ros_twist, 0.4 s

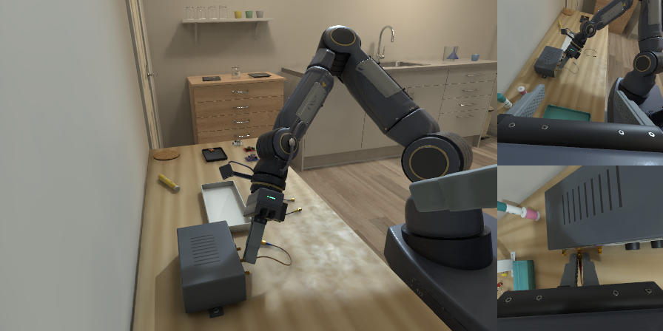R 473 -193 48, 44 50 -75, -3 -82 -57, 7. L 376 112 332, 2 -83 -56, -99 -8 8, 110. Camera 606 258 431, -27 -88 -39, -95 30 -3

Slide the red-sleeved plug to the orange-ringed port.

right_twist: {linear: {x: 0.001, y: -0.006, z: 0.002}, angular: {x: 0.91, y: -0.05, z: 0.00}}
right_gripper: {position: 0.000}
left_twist: {linear: {x: -0.001, y: -0.001, z: 0.000}, angular: {x: 0.00, y: 0.00, z: 0.00}}
left_gripper: {position: 0.110}
